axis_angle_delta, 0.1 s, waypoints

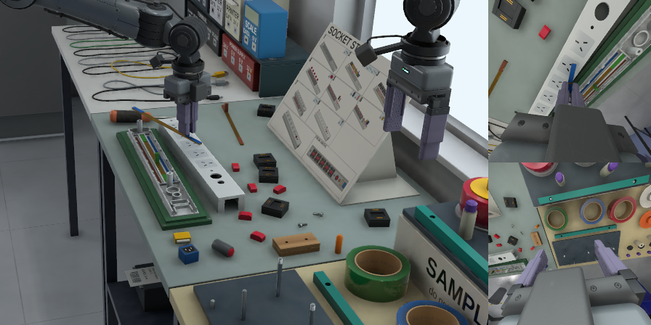R 345 -408 314, 0 0 -100, 0 -100 0, 94. L 172 183 93, 0 0 -100, -92 -40 0, 8. Base. Camera -280 -1317 786, 33 83 -44, 94 -34 5

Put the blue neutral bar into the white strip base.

right position: 0.0 0.0 -0.1
left position: -5.1 -5.9 -1.3; rotation: 0.07 0.03 -1.00 22.2; gripper: 0.0
base: 0.0 0.0 0.0
